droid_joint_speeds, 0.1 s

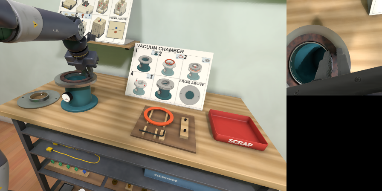R joints 4 15 82 1 53 -3, 566 -31 154, 49 -2 -87, -3 -100 0, 13. Torso joints 326. Base. Camera -45 -267 405, 88 -2 -48, 2 -100 8

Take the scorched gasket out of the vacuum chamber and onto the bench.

[0.01, -0.02, -0.12, 0.00, 0.13, -0.01, 1.00, 0.000, 0.000, 0.000, 0.00]
